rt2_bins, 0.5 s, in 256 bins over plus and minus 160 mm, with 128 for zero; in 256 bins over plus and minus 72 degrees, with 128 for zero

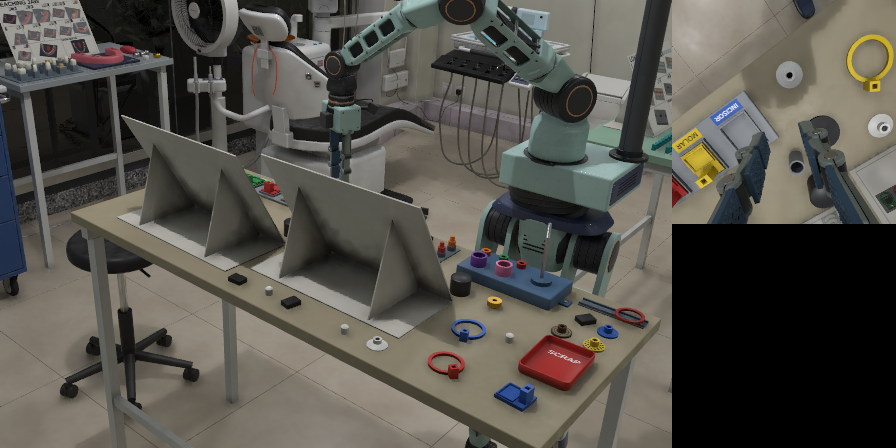R 285 -452 990, -1 0 -100, 36 93 0, 35. Base. Camera 1707 680 1676, -71 -57 -41, -63 77 3

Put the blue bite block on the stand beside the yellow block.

0 128 128 128 128 128 128 190 135 138 126
